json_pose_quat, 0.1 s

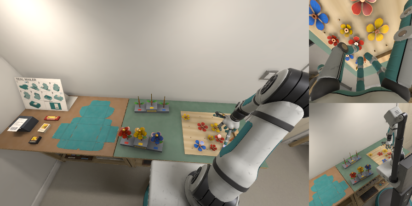R 450 -288 125, 0 1 -100, 6 -100 -1, 23, tips 0 -20 147, 113 -37 129, 11 16 147, -12 16 147, -111 -36 131. Base. Camera 19 190 895, 64 4 -76, 7 -100 0
{"arm": {"position": [0.450, -0.288, 0.125], "rotation": [0.004, -1.000, -0.030, 0.000], "gripper": 0.023, "thumb": [0.000, -0.020, 0.147], "index": [0.113, -0.037, 0.129], "middle": [0.011, 0.016, 0.147], "ring": [-0.012, 0.016, 0.147], "little": [-0.111, -0.036, 0.131]}, "base": [0.000, 0.000, 0.000]}

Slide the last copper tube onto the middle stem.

{"arm": {"position": [0.432, -0.340, 0.115], "rotation": [0.000, -1.000, -0.029, 0.001], "little": [-0.113, -0.036, 0.129]}}
